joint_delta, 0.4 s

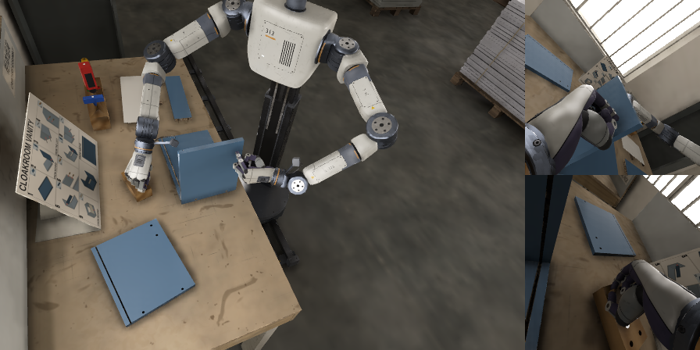R joints 56 36 -73 68 51 -35 21, 697 -213 892, 9 3 -100, 94 31 10, 0, tips 18 38 106, 19 55 108, 6 44 65, -9 41 58, -21 41 53. L joints 76 46 -114 87 37 46 127, 527 62 1088, -39 -92 6, -92 39 1, 0, tips 21 -44 80, 17 -48 124, 6 -44 75, -10 -40 66, -23 -39 60. Torso joints 815. Base. Camera 1221 338 1888, -63 -16 -76, -43 89 16

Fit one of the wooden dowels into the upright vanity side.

R516519511544499463516500t504526479i507472475m500501498r499501499l500501499 L500500500500500500500500t500500500i500500500m500500500r500500500l500500500
